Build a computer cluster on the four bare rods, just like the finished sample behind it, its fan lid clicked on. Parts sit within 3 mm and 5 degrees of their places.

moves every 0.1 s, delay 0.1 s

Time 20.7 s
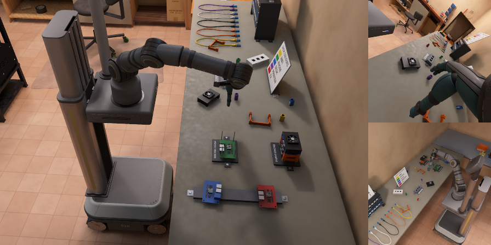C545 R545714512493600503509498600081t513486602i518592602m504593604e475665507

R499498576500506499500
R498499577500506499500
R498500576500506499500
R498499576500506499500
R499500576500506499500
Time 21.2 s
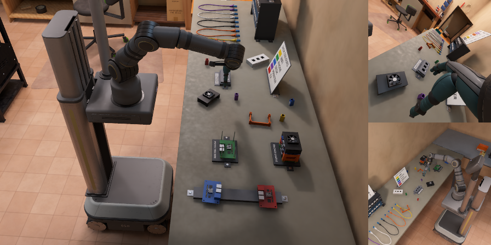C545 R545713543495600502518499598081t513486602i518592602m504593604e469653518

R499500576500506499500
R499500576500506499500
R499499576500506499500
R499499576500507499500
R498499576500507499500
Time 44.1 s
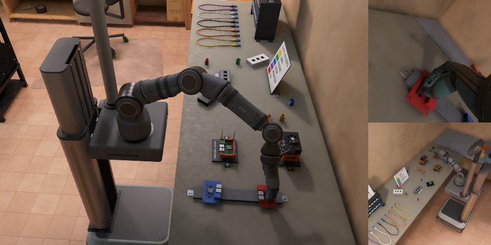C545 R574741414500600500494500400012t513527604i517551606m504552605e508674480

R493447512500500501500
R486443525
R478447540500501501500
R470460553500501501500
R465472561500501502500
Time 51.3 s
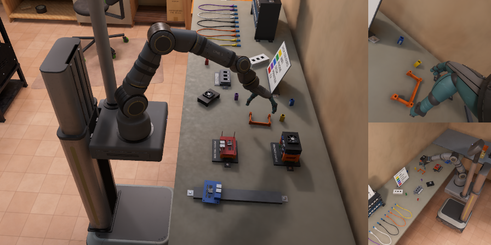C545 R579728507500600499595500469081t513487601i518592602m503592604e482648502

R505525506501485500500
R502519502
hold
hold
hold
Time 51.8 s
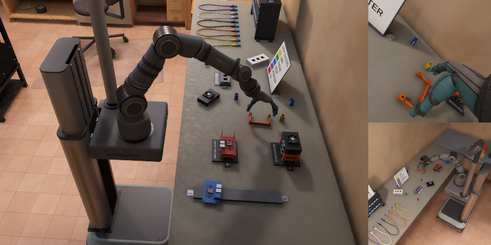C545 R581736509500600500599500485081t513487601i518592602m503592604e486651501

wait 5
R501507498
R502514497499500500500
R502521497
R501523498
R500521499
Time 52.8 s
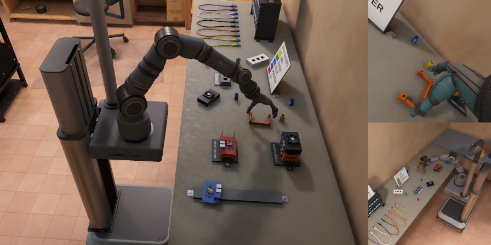C545 R581740508500600499599500485081t513487601i518592602m503592604e489652502

R500517499
R500511499
hold
hold
hold
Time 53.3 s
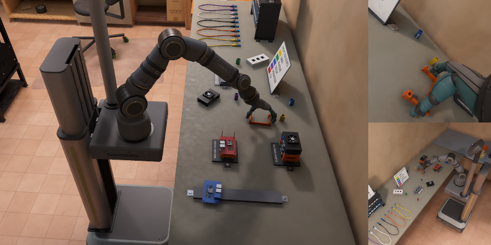C545 R581745508500600499599500485081t513487601i518592602m503592604e490654503

hold
Rt500504502i500497502m500495501
hold
Ri500495502m500496501
Rt500503502i500495502m500496501
Ri500496501m500494500
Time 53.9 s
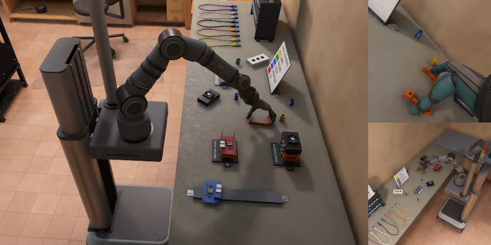C545 R581746508500600499599500485081t513490603i518589604m503588605e490654503

Rt500503501i500495501m500494500
Rt500502501i500499500m500499500
Rt500508502i500498501
Rt500510503i500497501m500499501
hold
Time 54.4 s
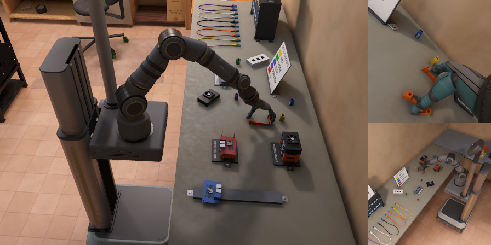C545 R581745509500600499599500485081t512490603i518586605m503586605e490654503

Ri500495501m500496500
Rm500496500
Rt500507502
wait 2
R500490499
R500481499500499500500
R500471499500494500500
R499467497500487500500
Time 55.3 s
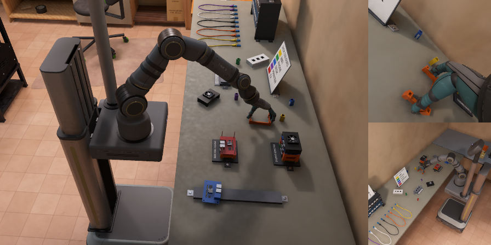C545 R581744509500600499599500485081t512491604i518586605m503585605e490653503

R497464495501480500500
R494463492500476500500
R491463488500474500500
R487465485500473500500
R484469481500473500500
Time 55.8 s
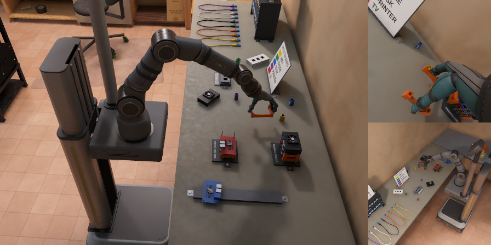C545 R580731507500600499600500508081t512491604i518586605m503585605e485649491

R481473478500473500500
R479478475500473500500
R477482473500472500500
R476487471500472500500
R475490470500472500500
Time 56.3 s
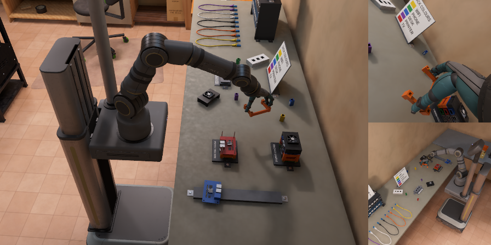C545 R572721498500600499590501544081t512491604i518586605m503585605e476646478

R474493469500473500500
R474496469501473500500
R474498470501473500500
R474499470501473500500
R474500470500473500500
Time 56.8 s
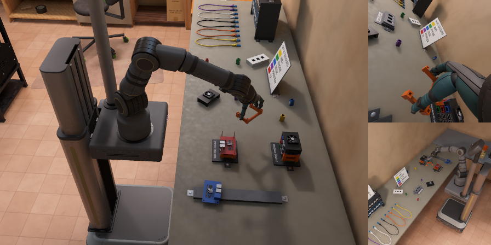C545 R563719488500600500571500570081t512491604i518586605m503585605e473645473

R474501469500473500500
R474501469500473500500
R474502470500473500500
R473503470500473500500
R474504471500473500500
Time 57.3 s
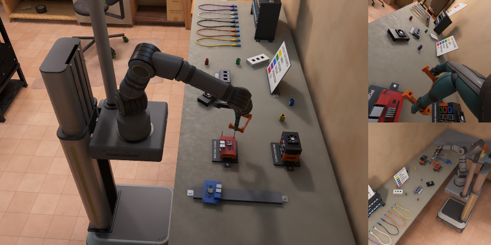C545 R552719476501600500540499592081t512491604i518586605m503585605e472648466

R476507472500475500500
R479509476500477501500
R485513482500482501500
R490515489500487501500
R495513494
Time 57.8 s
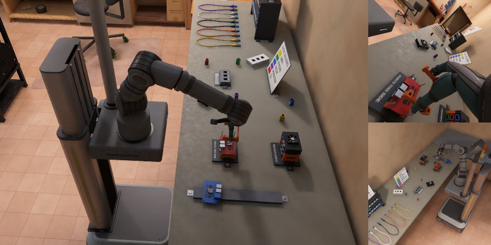C545 R544721467501600501512499599081t512491604i518586605m503585605e472650461

hold
hold
hold
hold
hold
hold
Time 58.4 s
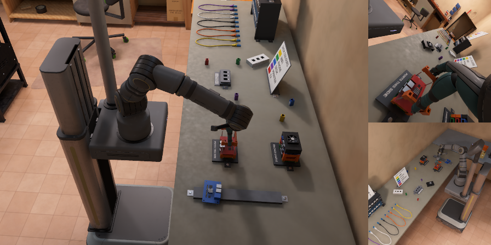C545 R543725466500600501506499600081t512491604i518586605m503585605e473652459

hold
R501500500499500499500
R501501500499499498500
R501502500
R500504500
R500506500
R500508500
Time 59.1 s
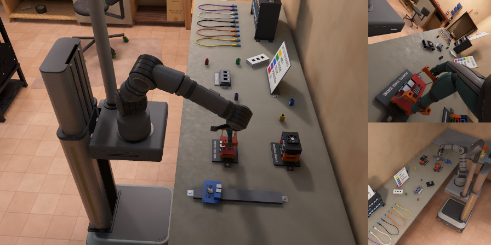C545 R543726466502600500505500600081t512491604i518586605m503585605e473652459

R501508499
R501508499
R501507499
R500505500
R500503500
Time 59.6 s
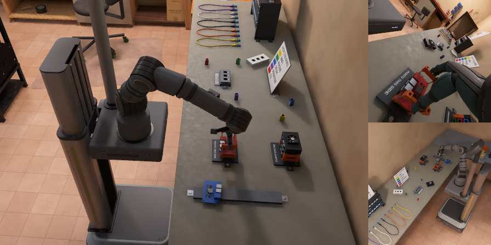C545 R543729466502600500505500600081t512491604i518586605m503585605e474652458

hold
hold
R500501500
R500505500
R500510500e501504494
R500514500
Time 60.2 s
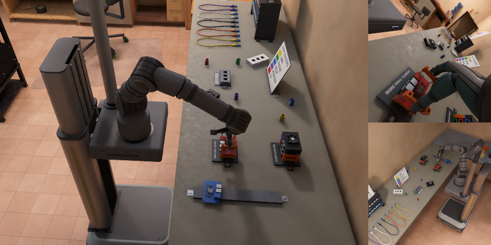C545 R543730466502600500505500600081t512491604i518586605m503585605e474653458

R501516500
R501516500
R501513500499500500500
R500509500
hold
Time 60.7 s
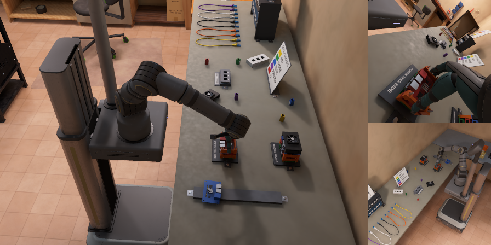C545 R543735466502600499505500600081t512491604i518586605m503585605e475655456

hold
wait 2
Rt500503501i500498501m500498501
R500498500t500499500i500499500m500500501
R500490500i500501500m500501500
R500480500t500499500i500501500m500502500
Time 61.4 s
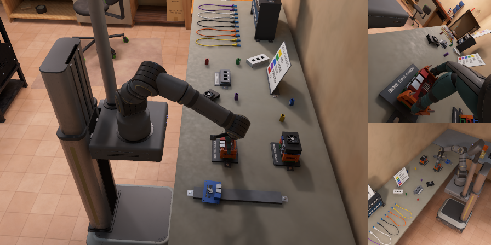C545 R543736466502600499505501600081t512490603i518586605m503586606e475655456

R501467499t500499499i500503499m500503499
R501458499t500497498i500505498m500505499
R500455500i500506497m500506498
R500459500t500498499i500505498m500504499
R500471500i500504498
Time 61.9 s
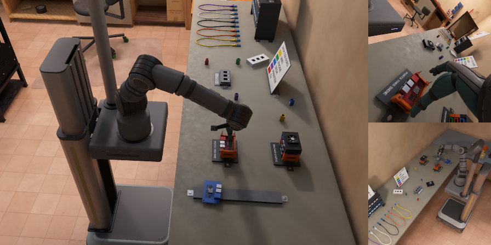C545 R543722466502600499506501600081t512486601i518589604m503592604e472651460

R500483500
hold
hold
hold
hold
hold
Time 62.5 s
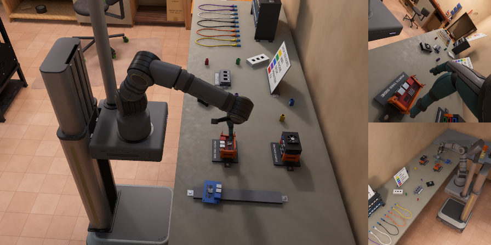C545 R543717466502600499505501600081t512486601i518589604m503593604e472650461

hold
B498497500
B491489500
B482476500
B473464500
B466455500
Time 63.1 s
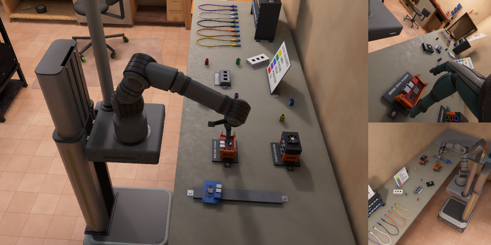C545 R539718461502600499505501600081t512486601i518589604m503593604e468650457

B462451501
B462450501
B466454500
B472462500
B480474500
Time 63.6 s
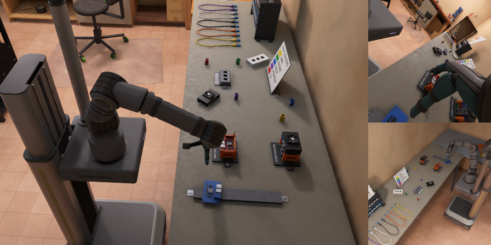C545 R518717436502600499505501600081t512486601i518589604m503593604e447650432

B490487500
hold
hold
hold
hold
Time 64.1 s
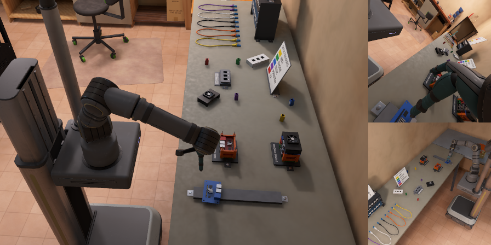C545 R516718433502600499505501600081t512486601i518590604m503593604e444650428

R505496490500501500500t500502501i500499500m500498501
R512494480500502500500t500510503i500492501m500492501
R520499467501504501500t500514503i500487501m500487501
R524510458501505501500t500511502i500490500
R522528462501505501500t500505500m500488500
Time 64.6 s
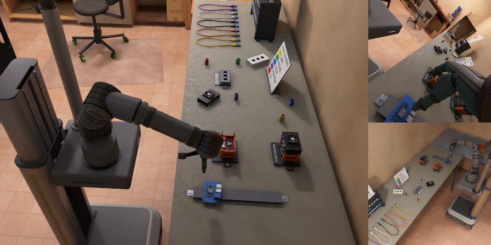C545 R519716427502600499508501600071t512497605i518578607m503583605e446652426

R516543470500506501500t500503500i500494499m500488500
R510547483t500507500i500490500m500488500
R505543492500504501500t500512500i500489500m500488500
R502530497t500511500i500489500m500488500
Rt500510500i500495500m500495500
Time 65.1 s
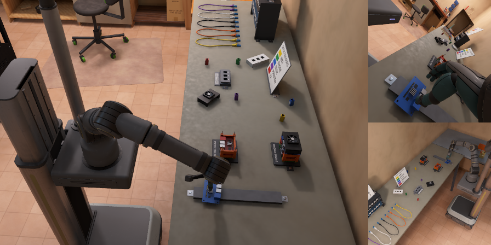C545 R524731418500600500514500599045t512508605i517565606m503566605e453661418

Rt500510500i500494500m500495500
Rt500501500i500497500m500499500
Rt501504499i500493499m500496499
Rt500503500i500499500m500498500
Rt500503500i500498500m500499500
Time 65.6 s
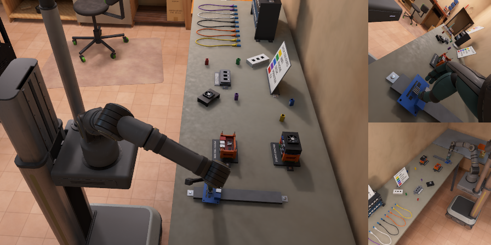C545 R524734418500600500514500599028t513517604i517556605m503558605e454663417

Ri500502500
Rt500502500i500500499
Rt500502500i500501500
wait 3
R500507499
R499515499
R499522499
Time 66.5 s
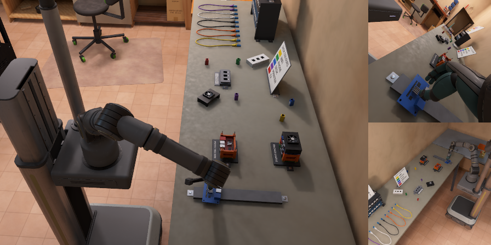C545 R524734418500600500514500599026t513520605i517558605m503558605e454663417

R500524499
R500522499
R500518500
R500512500
hold
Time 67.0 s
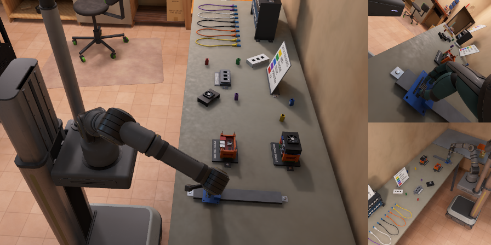C545 R524742418500600500514500599026t513520605i517558605m503558605e455666415

R500502500499500499500
hold
hold
R500501500500500500500
Rt500503500i500497500m500498500
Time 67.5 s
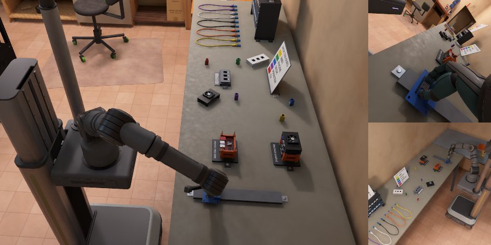C545 R524743418501600500514500599025t513520605i517558605m503558605e455666415

Rt500505500i500495500m500496500
Rt500506500m500496500
Rt500505500i500494500m500496500
Rt500505500i500494500m500495500
Rt500506500i500494500
Rt500501499i500494499m500495500
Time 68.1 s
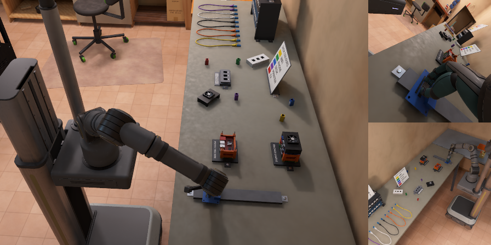C545 R524743418501600500514500599015t513525605i517552606m503553605e455666415

Rt500501499i500499499m500495500
Rt500507498i500496498m500499499
Rt501512497i500495498
hold
Rt501510498m500498499
Ri500494499
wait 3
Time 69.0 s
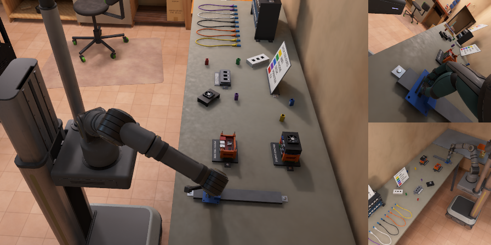C545 R524743418501600500514500599012t513526605i518550606m503551605e455666415

R500491500
R500482500500501500500
R501476500500508500500
R501476500500515500500
R501478501500522500500
R501479502500525500500
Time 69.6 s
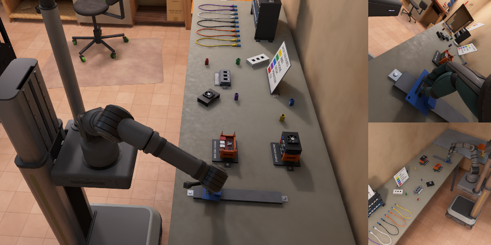C545 R524737418500600500522500597012t513526605i518550606m503551605e452661417

R501479504500527499500
R502480506500528499500
R503481507500528499500
R504482508500528500500
R505483510500528500500
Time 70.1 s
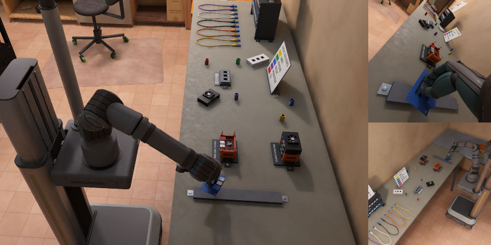C545 R525730419501600499552500586012t513526605i518550606m503551605e446654423

R505484512500528500500
R506485513500528499500
R506486514500528499500
R507488515500528499500
R507489516500528500500
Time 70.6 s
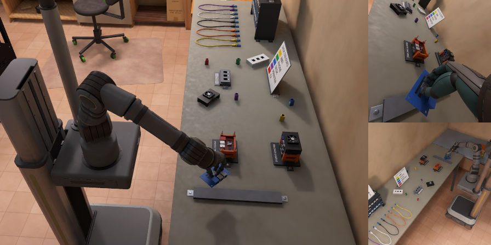C545 R527724424501600499581500559012t513526605i518550606m503551605e440646435

R507491517500527500500
R508492517500528500500
R508493517500528500500
R508494517499528499500
R508494518499528499500
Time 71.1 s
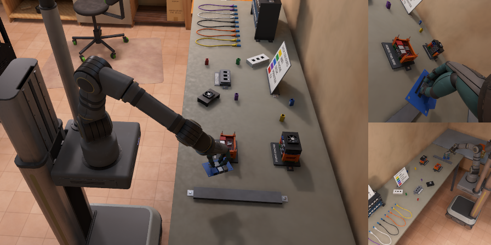C545 R529721430500600498596500530012t513526605i518550606m503551605e438642444

R508495519499528500500
R509496519500528500500
R509497519500528500500i499493497
R510498519500528499500
R509498519500528499500
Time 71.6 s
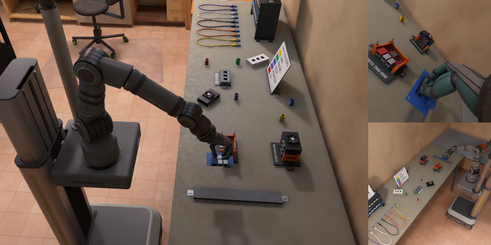C545 R532720437498600497600501490012t513526605i518550606m503551605e436641452

R510498519500528499500
R509499518500529499500
R510499518500529499500
R510499517499529499500
R510499517499529499500
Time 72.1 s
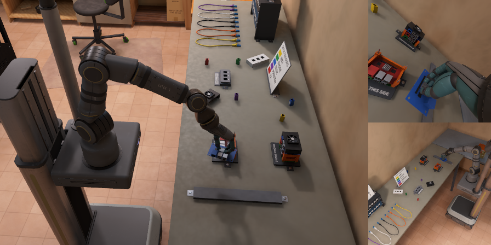C545 R535719444498600498591501459012t513526605i518550605m503551605e439641453

R509499518499529499500
R509500518500529500500
R509500518500528500500
R509501518500528500500
R508501518500528500500
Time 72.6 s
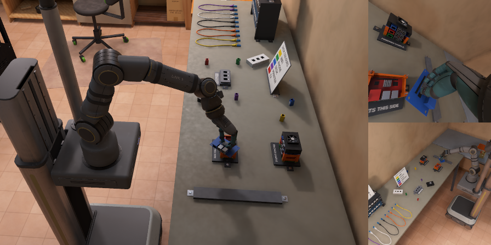C545 R539719451497600498568500426012t513526605i518550605m503551605e450645454

R508502518500528500500
R508502518500528500500
R508503518500528500500
R508503518500528500500
R508504518500528501500
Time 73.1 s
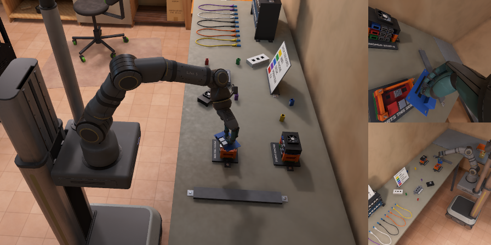C545 R542720458497600499537500407012t513526605i518550605m503551605e462651457

R508505518500528501500e534528511
R507507516500526501500
R506508513500524500500
R504511509500519500500
R502512506500514500500
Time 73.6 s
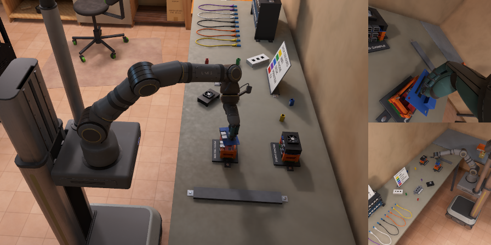C545 R545722465496600500503500400012t513526605i518550605m503551605e473661461

R501510502
hold
hold
hold
R500500499
